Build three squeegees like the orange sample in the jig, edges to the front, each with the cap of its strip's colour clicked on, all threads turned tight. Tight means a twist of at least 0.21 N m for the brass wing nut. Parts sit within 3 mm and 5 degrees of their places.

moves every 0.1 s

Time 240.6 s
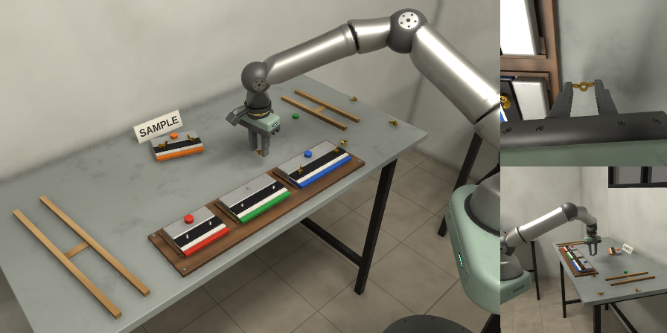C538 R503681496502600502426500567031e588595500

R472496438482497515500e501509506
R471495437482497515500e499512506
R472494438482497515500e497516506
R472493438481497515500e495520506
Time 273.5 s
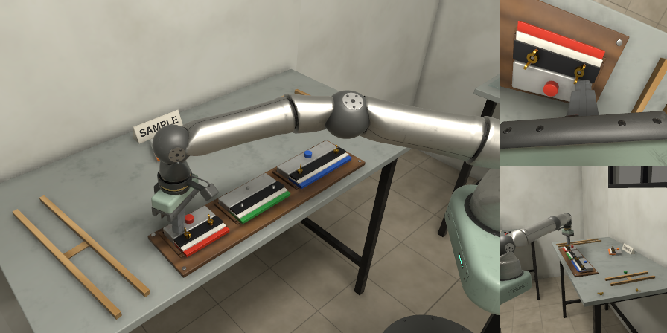C538 R458681425496600499457498410000e548620448

R515500517501500495500e503499517
R516500504
R519501493500500499500
R522501487
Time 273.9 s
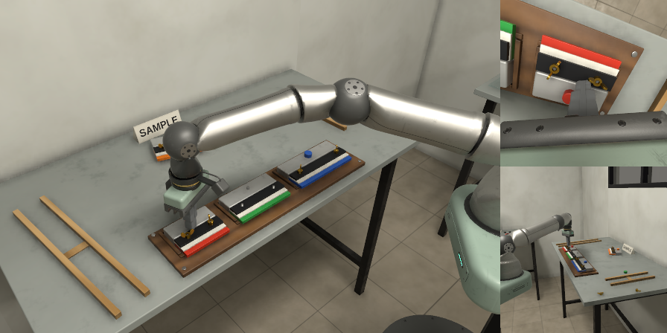C538 R466681426499600500456500410000e550617457

R516500485
R506499487
R501500491
hold
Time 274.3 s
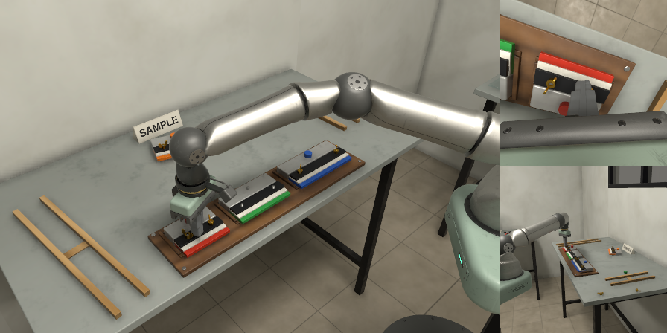C538 R469681422500600500456500410000e551615458

R501500498
hold
R500500499500500500540
R500500499500500500540
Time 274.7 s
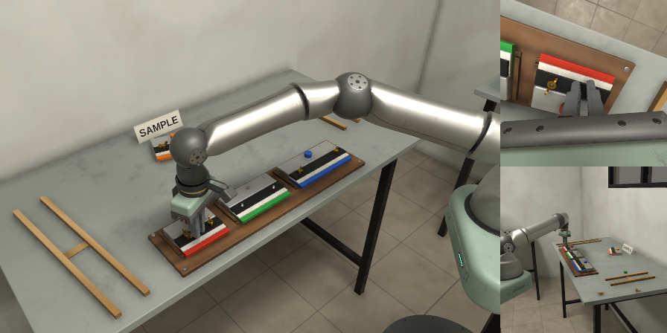C538 R469681422500600501456500410009e551614458

R500500498499500500533
hold
R499500501500501500500
R495500499500518500500
